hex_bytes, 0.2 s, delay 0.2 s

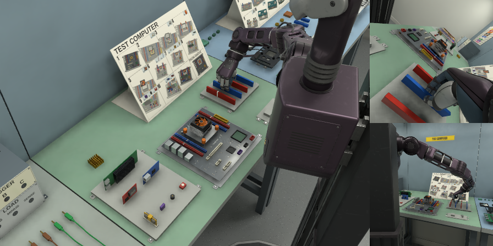R 172 1013 1178, 0 100 0, -61 0 -80, 3, tips 13 31 104, 20 46 105, 6 46 105, -8 33 53, -18 33 48. Base. Camera 1043, 0 72 70, 100 0 0

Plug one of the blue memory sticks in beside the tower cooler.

7FE8116F5800800800FFF8008008008008008008008008008008008007F98007F3800800800
